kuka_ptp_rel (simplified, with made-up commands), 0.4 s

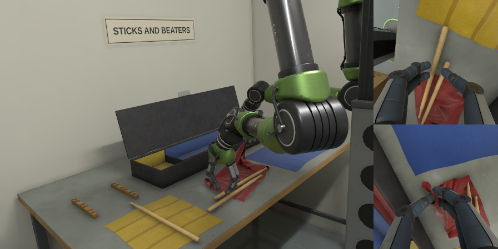R joints -9 -13 110 -14 -59 -158, 442 -186 897, 0 0 -100, -98 17 0, 0, tips 0 -7 145, 12 3 147, -12 2 146. L joints -32 -29 114 -32 -59 -125, 309 141 856, 0 1 -100, 97 23 0, 20, tips 0 19 146, 12 -18 147, -12 -18 146. Torso joints 750. Base. Camera -289 822 1295, 72 -65 -24, -68 -73 -8

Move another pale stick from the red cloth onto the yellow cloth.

L: PTP_REL {A1 -5.98, A2 2.29, A3 -2.83, A4 -0.63, A5 0.10, A6 0.73}
L: GRIP(20.2)
